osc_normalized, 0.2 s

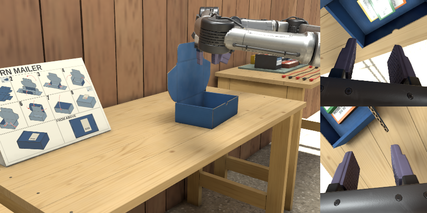R 593 -177 216, 12 41 -91, 86 -49 -11, 50. L 551 61 245, 1 0 -100, -70 -71 0, 50. Camera -43 1379 451, 51 -82 -26, -85 -52 0

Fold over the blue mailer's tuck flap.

[0.076, 0.024, 0.106, 0.079, -0.100, 0.303, -0.07, 0.008, 0.043, 0.217, 0.001, 0.002, -0.354, -0.06]
